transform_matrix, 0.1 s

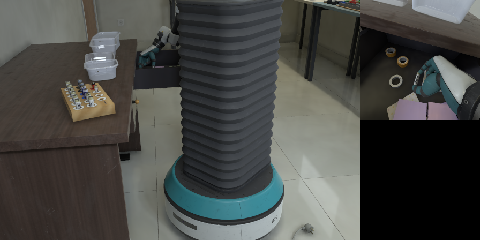R -69 -571 609, 31 28 -91, 67 -75 0, 25, tips 15 19 124, 15 72 125, 6 45 63, -10 42 56, -22 41 51. Base. Camera 1106 797 1141, -65 -63 -42, -68 73 -3
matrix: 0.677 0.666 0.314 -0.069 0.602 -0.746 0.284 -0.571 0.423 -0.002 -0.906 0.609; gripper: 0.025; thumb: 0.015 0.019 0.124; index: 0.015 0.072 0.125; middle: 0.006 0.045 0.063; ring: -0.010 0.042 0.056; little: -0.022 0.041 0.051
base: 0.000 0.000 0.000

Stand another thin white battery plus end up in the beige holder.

matrix: 0.548 0.790 0.275 -0.091 0.732 -0.612 0.301 -0.557 0.406 0.036 -0.913 0.641; gripper: 0.010; thumb: 0.015 0.025 0.123; index: 0.016 0.067 0.124; middle: 0.006 0.045 0.065; ring: -0.010 0.043 0.057; little: -0.021 0.042 0.051
